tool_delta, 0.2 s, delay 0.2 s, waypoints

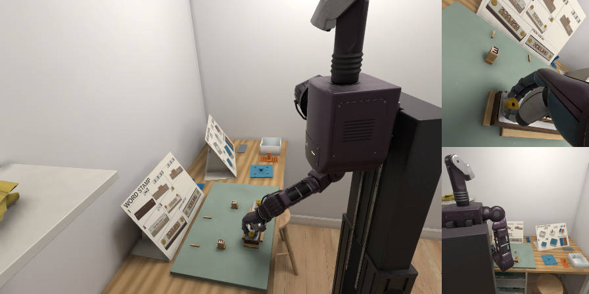R 39 769 739, 0 100 0, -79 0 61, 17, tips 13 23 104, 20 52 105, 5 54 106, -9 36 47, -18 35 42. Base. Camera 835, -5 45 89, 99 11 0

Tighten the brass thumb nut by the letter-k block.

R501499491500500456514t500493500i500508500m500508500r500500502l500499502 B500500501
